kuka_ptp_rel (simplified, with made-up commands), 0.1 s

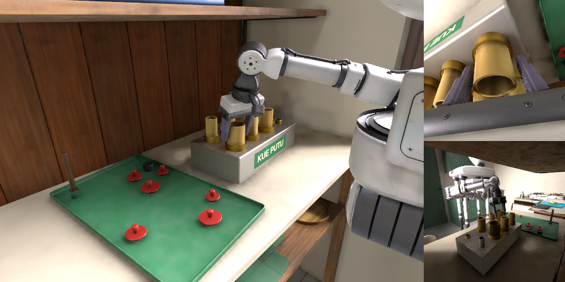R joints 77 97 -73 118 91 -90 48, 700 -126 134, 31 -3 -95, 9 100 -1, 65. Torso joints 529. Base. Camera 154 345 420, 75 -53 -40, -59 -81 -3

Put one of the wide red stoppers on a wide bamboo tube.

PTP_REL {A1 -0.02, A2 1.05, A3 0.73, A4 -0.58, A5 1.21, A6 -0.19, A7 -0.23}
